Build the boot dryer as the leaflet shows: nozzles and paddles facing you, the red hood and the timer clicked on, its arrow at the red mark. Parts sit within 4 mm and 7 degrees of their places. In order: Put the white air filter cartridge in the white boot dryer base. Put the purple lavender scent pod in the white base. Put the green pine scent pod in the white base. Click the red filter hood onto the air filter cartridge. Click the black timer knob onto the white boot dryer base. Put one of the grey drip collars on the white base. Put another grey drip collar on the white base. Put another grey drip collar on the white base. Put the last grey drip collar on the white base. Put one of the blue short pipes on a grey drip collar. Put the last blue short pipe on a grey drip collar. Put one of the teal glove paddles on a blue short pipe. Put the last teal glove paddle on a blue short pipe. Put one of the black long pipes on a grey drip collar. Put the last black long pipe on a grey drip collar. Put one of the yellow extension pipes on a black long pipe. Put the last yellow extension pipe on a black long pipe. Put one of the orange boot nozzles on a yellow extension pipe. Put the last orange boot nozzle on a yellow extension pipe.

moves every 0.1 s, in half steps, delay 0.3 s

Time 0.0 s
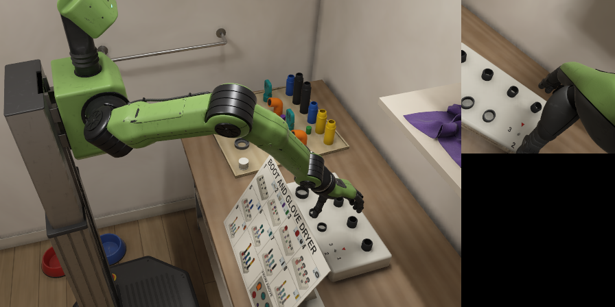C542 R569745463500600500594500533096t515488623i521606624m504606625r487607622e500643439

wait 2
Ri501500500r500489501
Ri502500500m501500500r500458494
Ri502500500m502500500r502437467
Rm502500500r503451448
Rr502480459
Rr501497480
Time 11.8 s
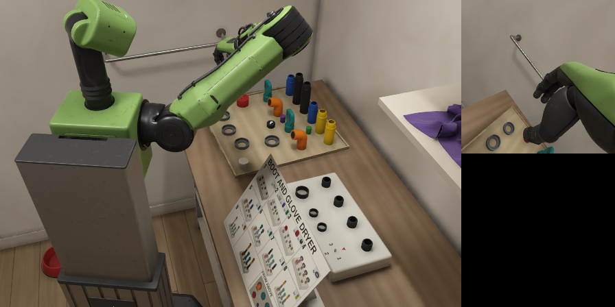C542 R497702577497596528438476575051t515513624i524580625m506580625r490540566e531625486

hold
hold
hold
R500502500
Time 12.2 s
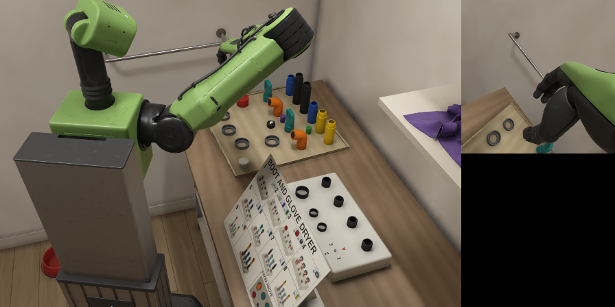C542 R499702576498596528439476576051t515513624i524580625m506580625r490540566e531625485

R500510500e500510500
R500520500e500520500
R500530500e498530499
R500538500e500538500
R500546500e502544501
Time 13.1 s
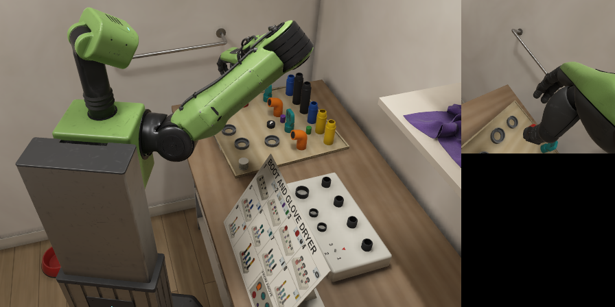C542 R499712576498596528439476576051t515513624i524580625m506580625r490540566e532634485

R499542502e500544500
R499544502e500544500
R499546502e502544501
R499546502e502544501
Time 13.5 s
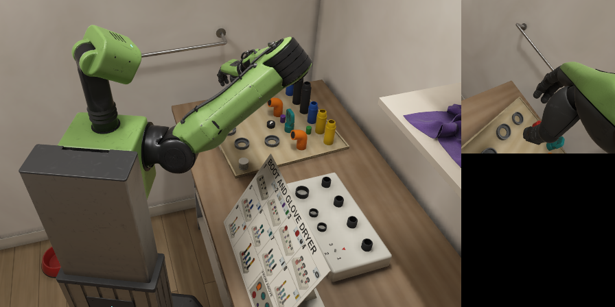C542 R498722576498596528439476576051t515513624i524580625m506580625r490540566e532644485

R499544502e500544500
R499542502e500542500
R499544502e500544500
R499546502e502544501
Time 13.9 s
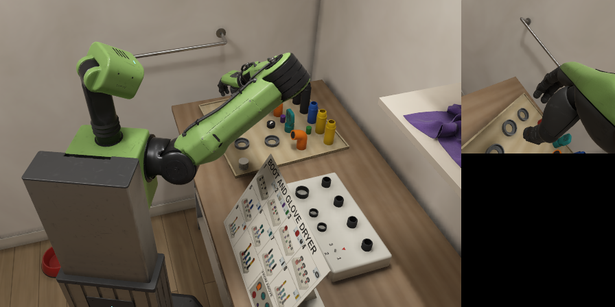C542 R498733576498596528439476576051t515513624i524580625m506580625r490540566e532654485

R499544502e500544500
R499544502e500544500
R499542502e500544500
R497544501e500544500
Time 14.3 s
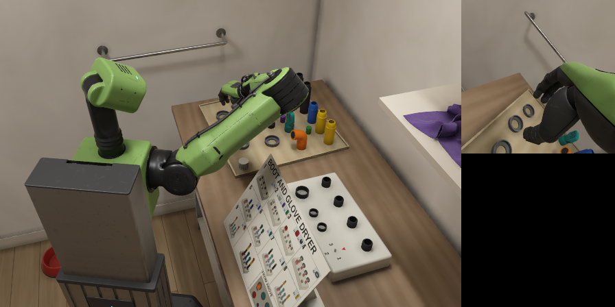C542 R499742576498596528439476576051t515513624i524580625m506580625r490540566e532664485

R499540502e498542499
R499532502e497538498
R500520500e497526498
R498510499e500512500
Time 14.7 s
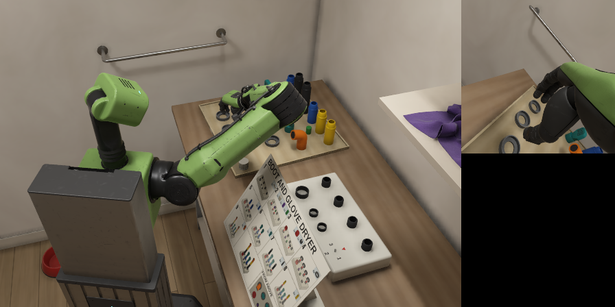C542 R498752576498596528439476576051t515513624i524580625m506580625r490540566e532674485

hold
hold
R501504498
R501514494493494500500e502506508
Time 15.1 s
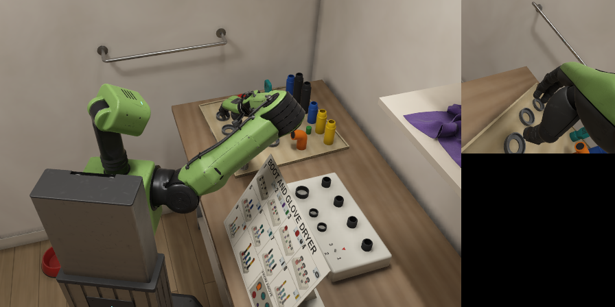C542 R498757576498596528439476576051t515513624i524580625m506580625r490540566e531680485

R503528488485488503500
R507534483479484504500
R515532479479480504500
R521532476476476505500e506516525
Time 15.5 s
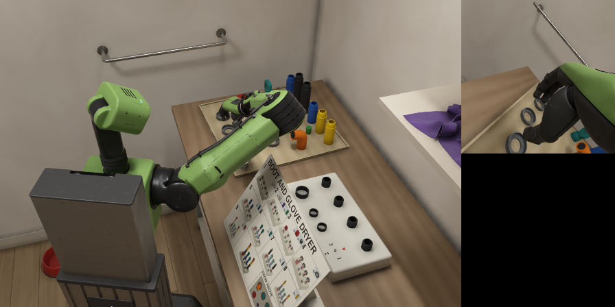C542 R499758575497596526438478575051t515513624i524580625m506580625r490540566e532680486

R525530473476476505500
R525528473476476505500
R528528472476476505500
R527534470476480505500
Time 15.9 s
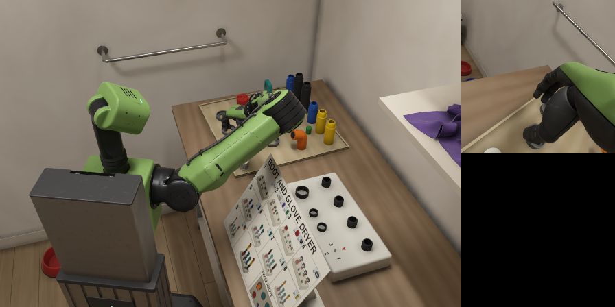C542 R501765570492599510428487568051t515513624i524580625m506580625r490540566e533683490

R521538473478486506500
R514540480485492503500
R508536486490498501500
R501520494
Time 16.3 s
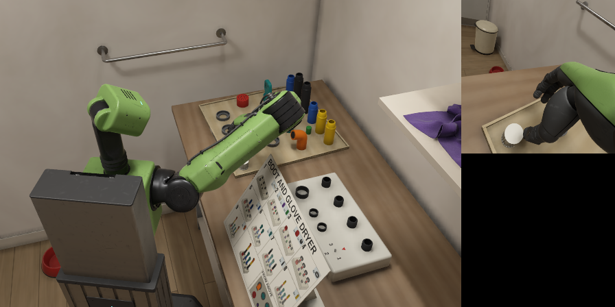C542 R507772563487599490417495556051t515513624i524580625m506580625r490540566e533687497

R499506497
hold
hold
R499512502500506500500
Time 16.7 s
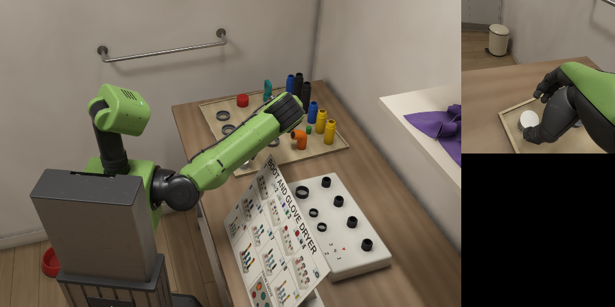C542 R509779560486597482416498553051t515513624i524580625m506580625r490540566e534691501

R497524501500512500500t500505500i500496500m500496500
R497532501500512500500i500495500m500495500
R500532500500512500500t500505500i500495500m500495500
R500526500500510500500t500504500i500495500m500495500
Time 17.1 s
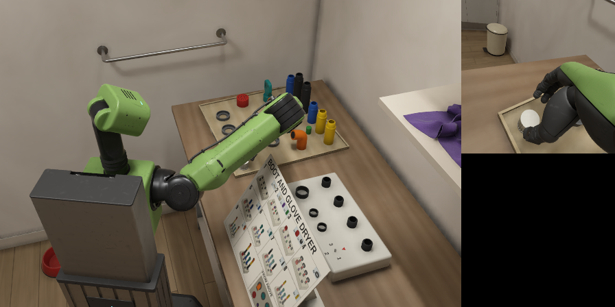C542 R509781560485597482417498556051t515513624i524580625m506580625r490540566e534692500

R500518500500508500500t500504500i500495500m500495500
R500510500t500504500i500495500m500495500
Rt500504500i500495500m500495500
Rt500504500i500495500m500495500
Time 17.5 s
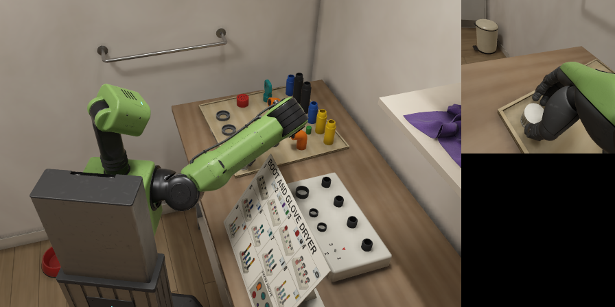C542 R509787560484597483422498563038t515520624i524573625m506573625r490540566e536695500

Rt500501500i500499500m500499500
R499496502t500506499i500498499m500498499r500500499
R499482502500492500500t500511497i499496498m500496498r500500497
R502462501499488502500t501514497i499494499m500494498
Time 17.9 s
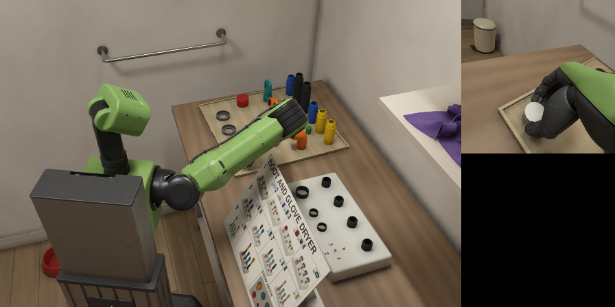C542 R509788560484597483423498563031t515522625i524568626m506568626r490540566e537696500

R511438509496496502500i499494499r500500497
R521422515494506506500i499493499m500493498r500500497
R527422521495512504500
R531430523497514501500r500500497
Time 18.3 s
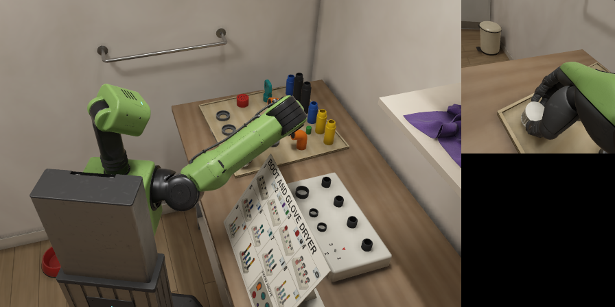C542 R509782560484597482420498560030t515524624i524569625m506568625r490540563e536694500

R526442522499512497500
R518456520500510496500m500494498r500501497
R510476511
hold
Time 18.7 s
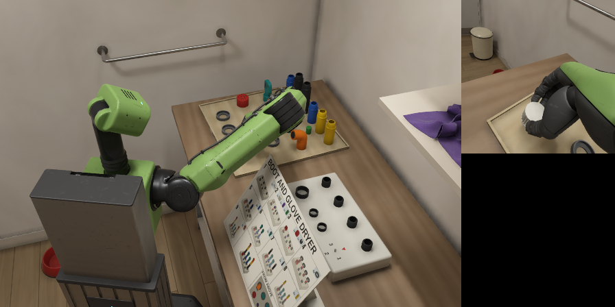C542 R515766565481596481425498566029t515523624i524568626m506568625r490540560e534689497

Rr500501498
hold
B500500499
B500500492
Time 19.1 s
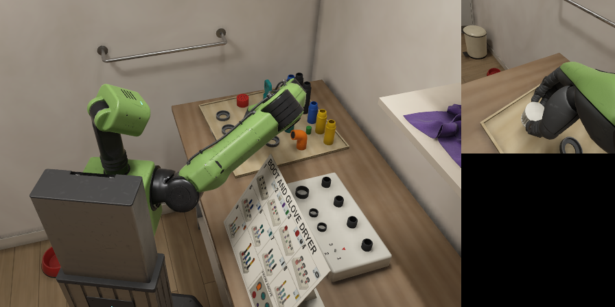C542 R517761567482597482427499569029t515523624i524568626m506568625r490541557e532686497

R500500500 B500500478
B500500462
B500500449
R503500499 B500500439
B500500433
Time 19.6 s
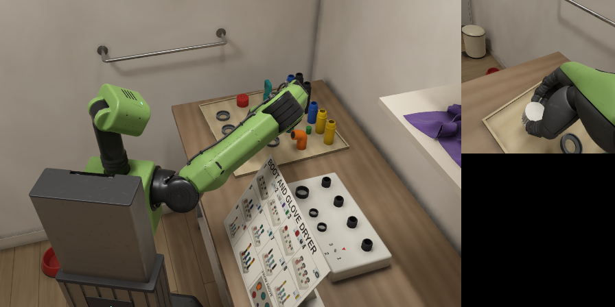C542 R520761564481597482429499571029t515523624i524568626m506568625r490542556e533686494

B500500430
B500500430
B500500434
B500500442
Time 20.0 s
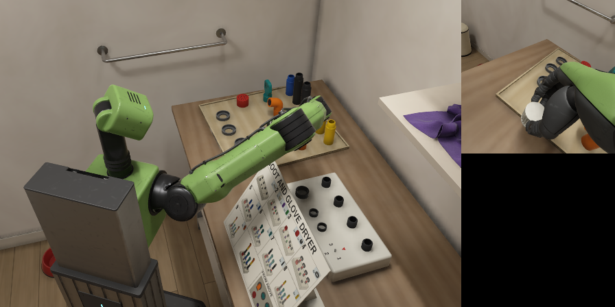C542 R538762545478597486443499582029t515523624i524568626m506568625r490542556e538686474

B500500453
B500500466
R498500502 B500500481
hold
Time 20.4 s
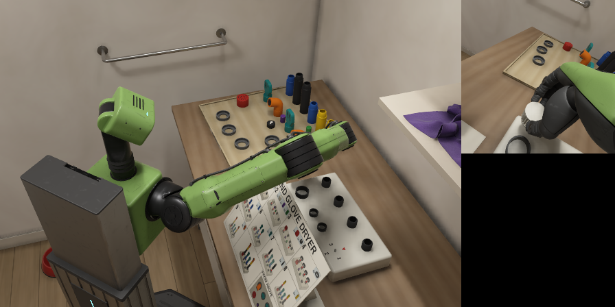C542 R553762520476597491461499592029t515523624i524568626m506568625r490542556e539687450

R498500502
hold
hold
hold
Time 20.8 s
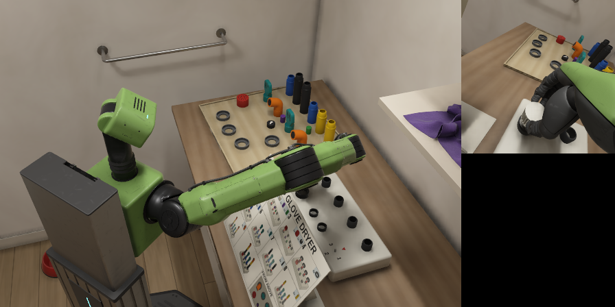C542 R557762511475597492467499594029t515523624i524568626m506568625r490542556e538687442

R498514506502506498500
R497528510504510498500
R498532508504512498500
R498528506504510498500
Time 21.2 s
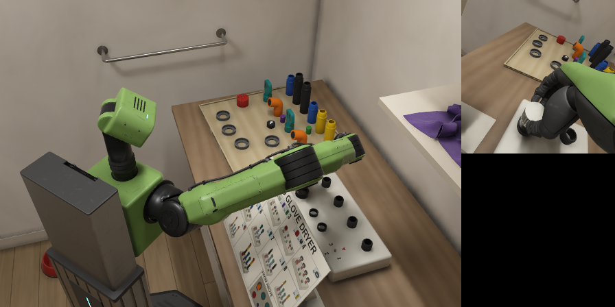C542 R556762511475597492467499594029t515523624i524568626m506568625r490542556e538686442

R498516504
hold
R500500500
hold
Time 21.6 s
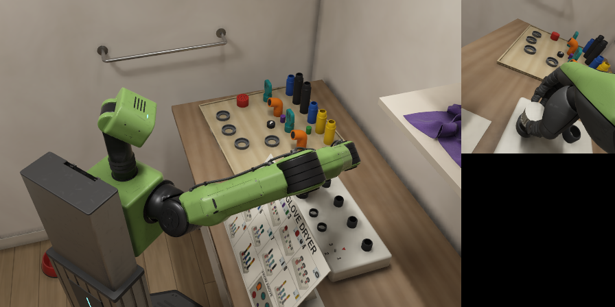C542 R556768513476597497474497597029t515523624i524568626m506568625r490542556e539689441

hold
R498506500500496498500
R498510500498492494500
R500512502
R500512502500500498500
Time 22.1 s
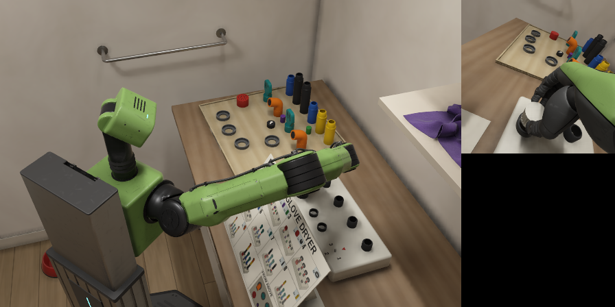C542 R556769513476597497474496597029t515523624i524568626m506568625r490542556e539689441

R500512500500504500500
R500512498
R498514500500502500500
R498516500500504500500
